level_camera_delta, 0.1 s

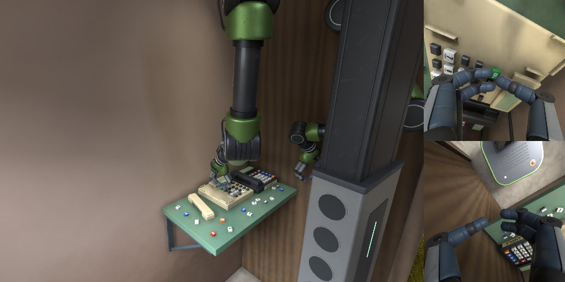R 425 464 894, 0 100 0, -97 0 -26, 18, tips 0 -18 130, 12 17 131, -12 17 130. L 49 550 985, 13 98 12, -87 5 48, 2, tips 0 10 129, 12 -13 131, -12 -5 129. Base. Camera 1392, 0 30 95, 100 0 0

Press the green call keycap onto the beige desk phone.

R500500500500500500499t500500500i500500500m500500500 L500500500500500500498t500497498i500506497m500500500 B500500500
